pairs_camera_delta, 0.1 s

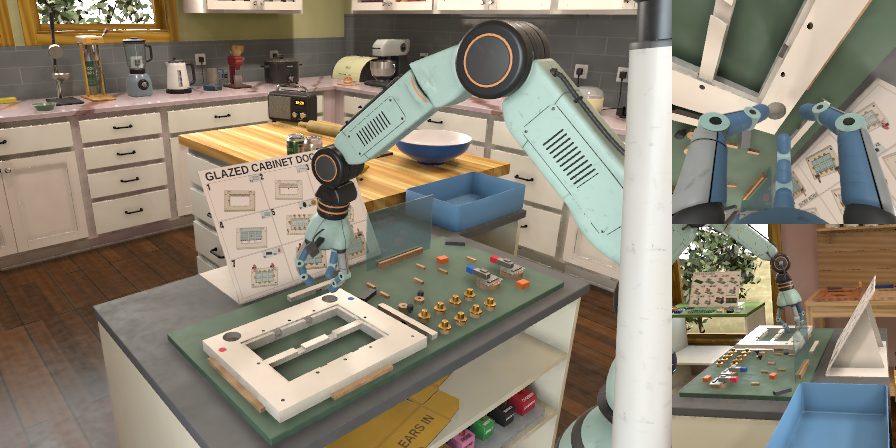R -23 111 1119, -11 88 47, -63 -42 65, 39, tips 0 -28 146, 24 14 147, -24 14 147. Base. Camera 586, 0 -94 -35

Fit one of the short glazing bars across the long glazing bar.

position x=+4 y=-12 z=+51 rotation rx=-2.9 ry=+1.0 rz=-2.7 grip=-1 thumb thumb_x=+0 thumb_y=+0 thumb_z=+0 index index_x=+0 index_y=+0 index_z=+0 middle middle_x=+0 middle_y=+0 middle_z=+0 | base forward=+0 left=+0 turn_left=+0.0
